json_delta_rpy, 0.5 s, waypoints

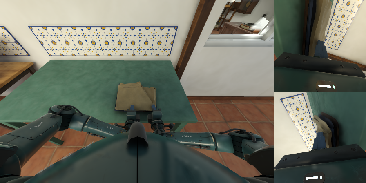R 440 -103 866, 97 1 -25, -25 1 -97, 0. L 437 33 866, 97 1 -26, 26 -1 97, 0. Base. Head 0 48. Camera 108 0 1382, 67 0 -74, 0 -100 0

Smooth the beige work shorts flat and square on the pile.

{"right": {"position": {"x": 0.2, "y": -0.3, "z": -11.4}}, "left": {"position": {"x": 0.2, "y": -0.9, "z": -11.1}}, "base": {"forward": 0.0, "left": -0.1, "turn_left": 0.0}}
